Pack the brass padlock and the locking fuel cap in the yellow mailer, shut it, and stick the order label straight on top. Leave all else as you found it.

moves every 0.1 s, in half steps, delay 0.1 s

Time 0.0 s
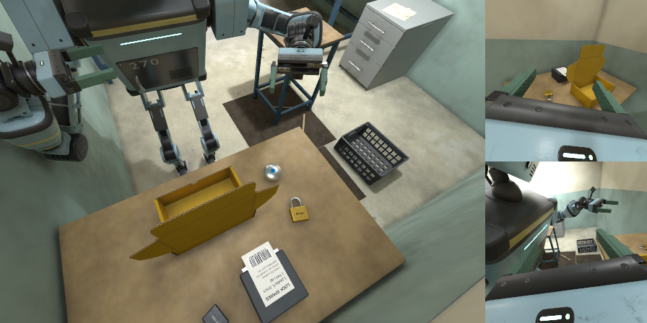C560 R424579362585507552553491416110e359648347 L535588351483506402402512518110e561619472

hold
B500501499
B501504498
B502508496
B502512493
B503515490
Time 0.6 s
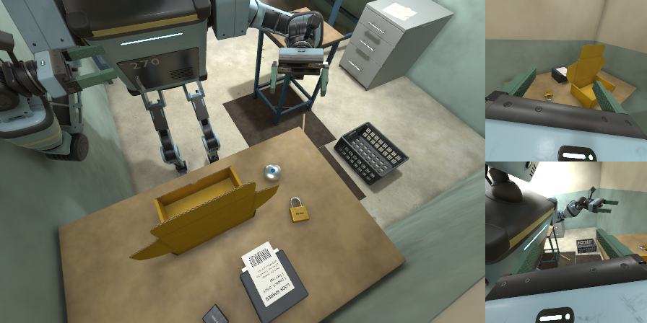C560 R425579362585507552552491415110e360648348 L535588350483506402402512518110e563619471

B503518488
B504522487
B505525485
B506528483
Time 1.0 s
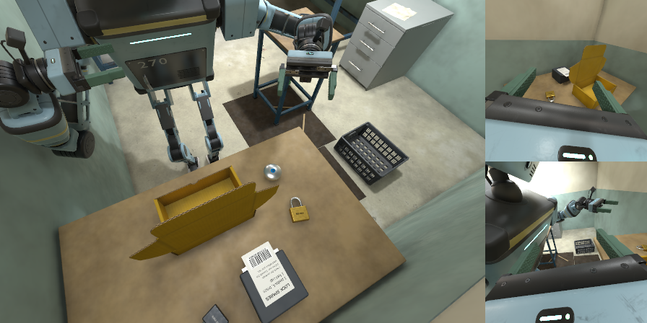C560 R430579364587507549549491413110e365648351 L540588348479506402403512521110e571619468

B506530481
B507533480
B507535479
B507536478
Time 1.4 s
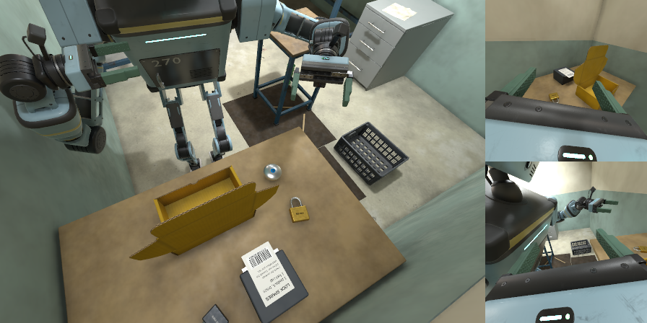C560 R439579365590507544544491411110e373648357 L548588343474506404404512527110e586619461

B507537477
B508537476
B508538476
B508538476
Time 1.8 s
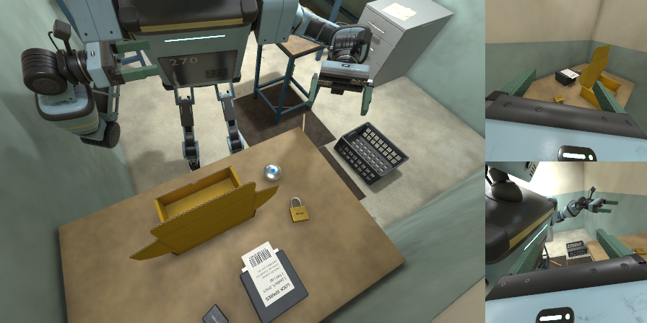C560 R450579367592507537538491408110e384648363 L557588337467506406407512533110e603619452

B508538477
B508537478
B507536478
B507535478
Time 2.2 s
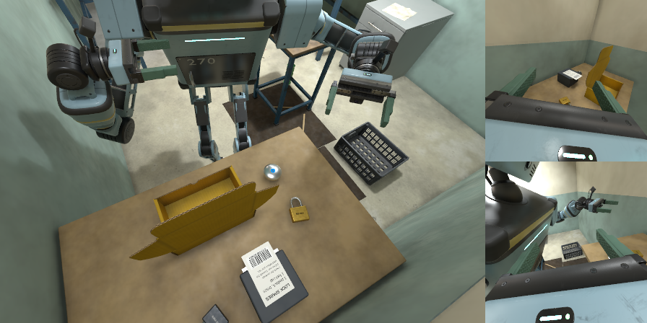C560 R462579367595507531531491406110e395648368 L567588330461506408409512540110e620619442

B507533480
B506530481
B505528483
B505525484
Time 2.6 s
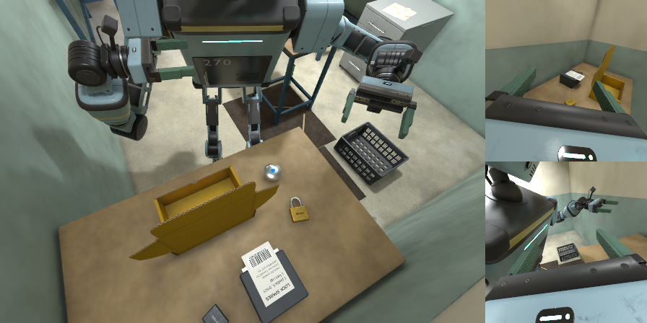C560 R472579367597507525525491404110e405648372 L574589323455506411412512546110e635619431

B505522486
B504519488
B503516491
B502512493
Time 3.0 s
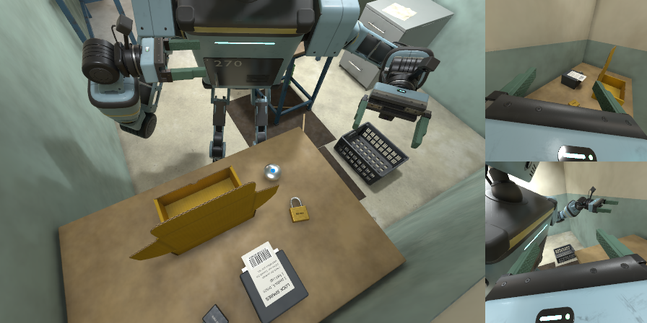C560 R479579366598507521521491403110e412648374 L579589318451506413414512549110e644619424

B501508495
hold
hold
hold
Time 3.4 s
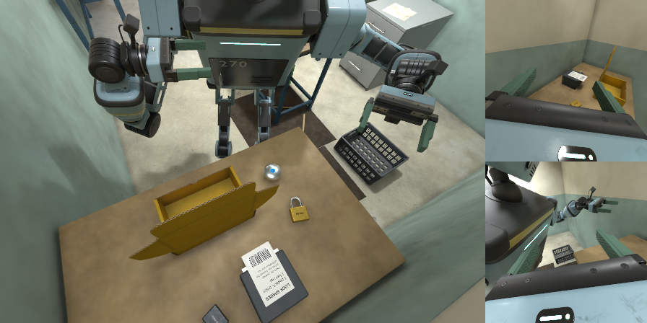C560 R482579366598508519520491402110e415648375 L581589317450506414415512551110e648619421

R508510492500502504478 L500504496504496500470
R520524482501506509500 L503510488509492499500
R533544468502512516500 L504516480515486500500
R544560456503516523500 L504520474522480498500
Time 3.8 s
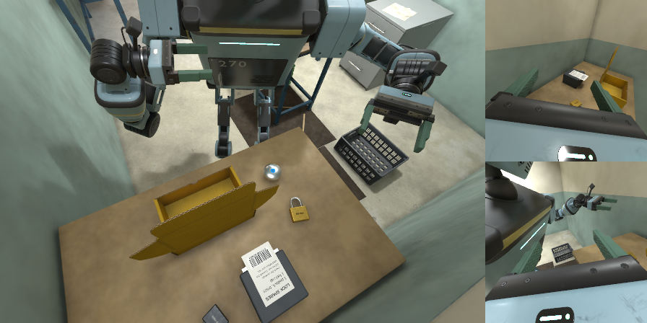C560 R483582364598511517518492402092e415648375 L581589316452509413413511549095e648619419

R549566451504516526500 L505522472527476498500
R549568449504516528500 L508524471526474500500
R549568451504518528500 L509526467524476499500e493490439
R548566453503518525500 L507528462524478499500e479510426
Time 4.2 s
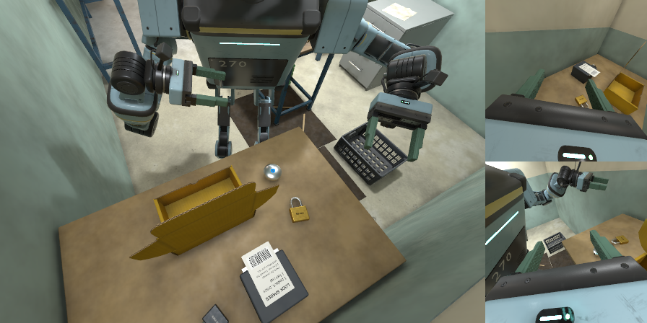C560 R493595355596528507508497400088e415648375 L582594309468525409406504534080e649613410

R549566451504518526500 L505536452526476500500e466528414
R550570447503518529500 L499544439527476498500
R551572445503518529500e532492476 L482552440527476498500
R551572445503520529500e538492477 L455554457527478498500
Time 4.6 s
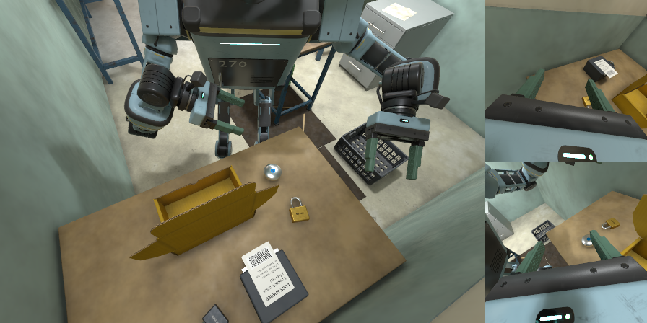C560 R504611344588547496496500400088e418647371 L583602299484543411401499517080e642618392

R549570449504518528500e538492477 L430554486524480499500
R545562454503516525500e537490479 L414552514520480500500
R538552462502514520500 L410552530518482499500e427518435
R529540471502512516500 L408552533518484499500e439494438
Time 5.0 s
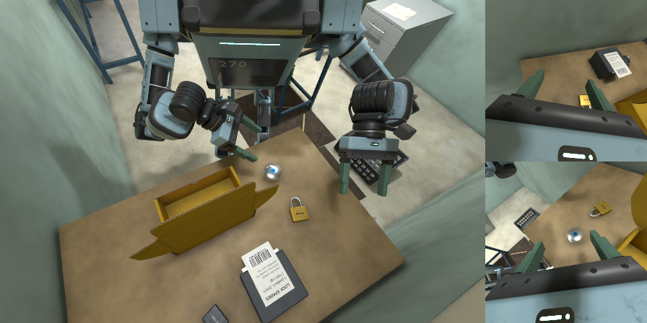C560 R514626333576564488483501401088e426645366 L570614294498558419400498501080e626625372

R518528482502508512500 L414554529516484498500e450478442
R508512490500504506500 L423554524513486499500e458470450
L438548520513490501500e465474459
R501500498 L453538513511494500500e471480471
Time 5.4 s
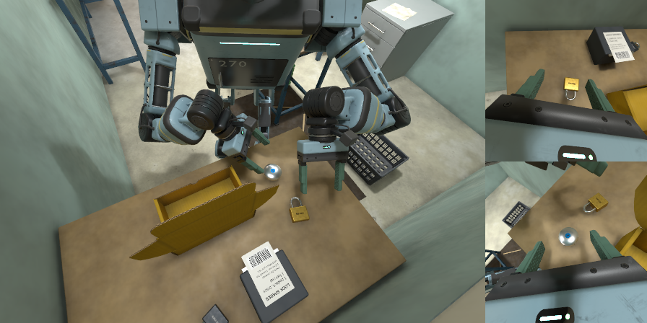C560 R518632329569570484478500403088e430644364 L551625301508567426401499489080e614622360

L471526507506496500500e480484481
L486514503e491486490
L495508502502500501500e500490496
hold
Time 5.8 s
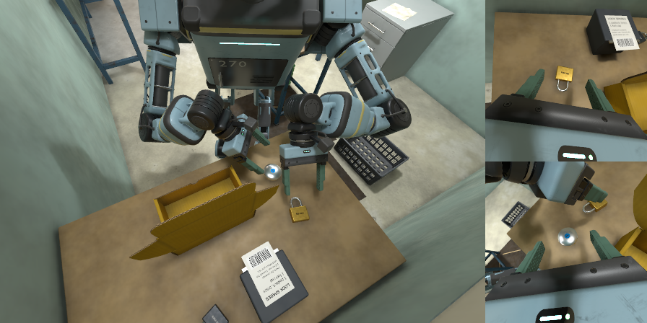C560 R519632328569570484477500403088e430644364 L544631303511570430401500485080e610618355

L500500500
hold
hold
R504512500
R511524500
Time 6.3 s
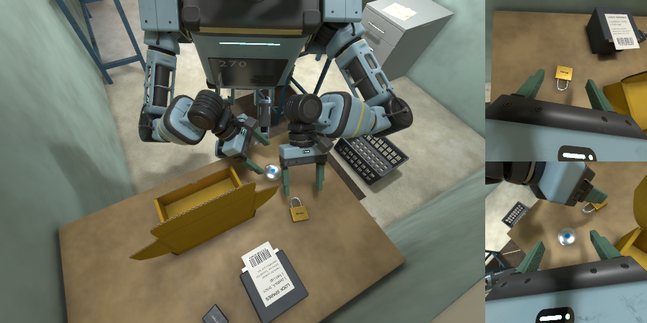C560 R519632328569570484477500403088e430644364 L544631303510571430401500485080e610617355

R520544500
R527556498
R528560496502502501500
R526552496
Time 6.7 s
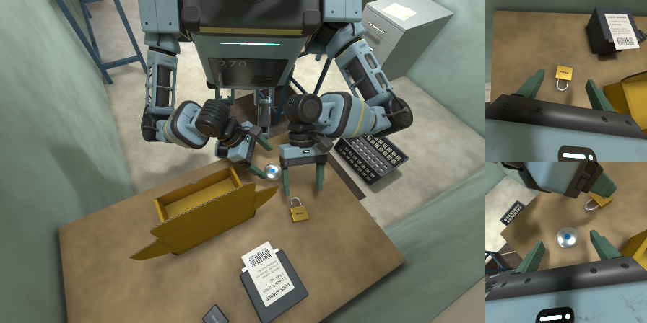C560 R523641328569571484478500403088e431647367 L544631303510571430401500485080e610617355

R521544496
R517534496
R512524496
R508514497
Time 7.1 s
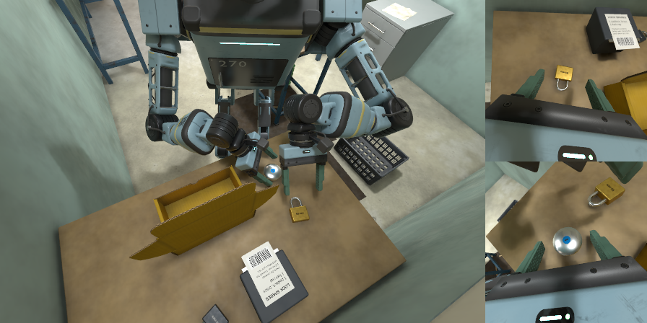C560 R527651328569571484477501403088e433650370 L544631303510571430401500485080e610617355

R504506500
hold
hold
hold
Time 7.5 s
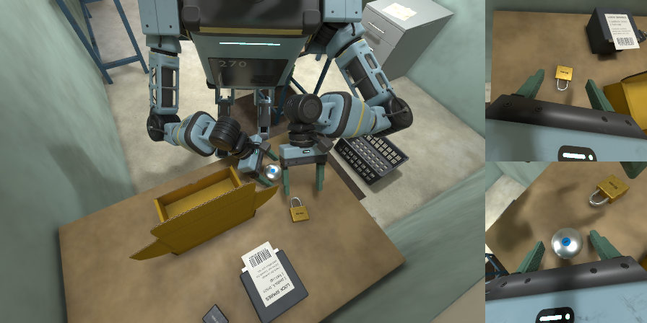C560 R528652327569571484477500403088e434651371 L544631303510571430401500485080e610617355

R500500500500500500460
R500500500500500500460
R500502500500500500460
R500502500500500500460
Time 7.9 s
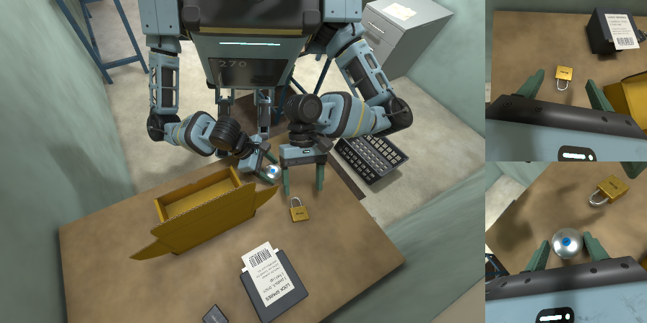C560 R528652327569571484477500403059e434651371 L544631303510571430401500485080e610617355

R500502500500500500490
R500502500500500500490
R500502500500500500490
R500500500
R499494502
R497482501
R493464497500498500500
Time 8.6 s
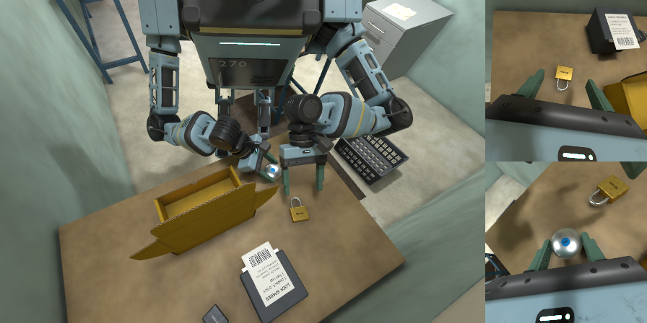C560 R528652327569571484477501403057e434651371 L544631303510571430401500485080e610617355

R484450491500494500500
R465442479500486500500e489470469
R448440468500476500500
R437442459500470500500
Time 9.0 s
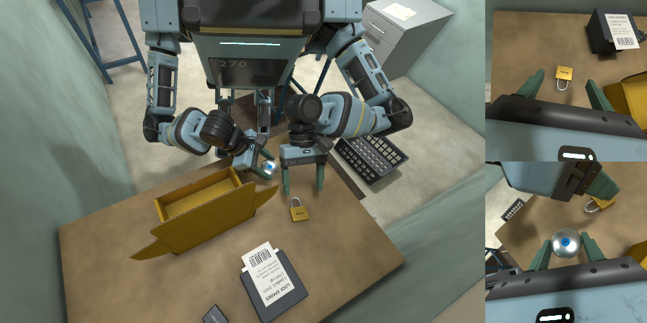C560 R523641324570571489484501401057e433646366 L544631303510571430401500485080e610617355

R429444453500470500500
R425454451500468500500
R423466451500468500500
R425478451500472500500
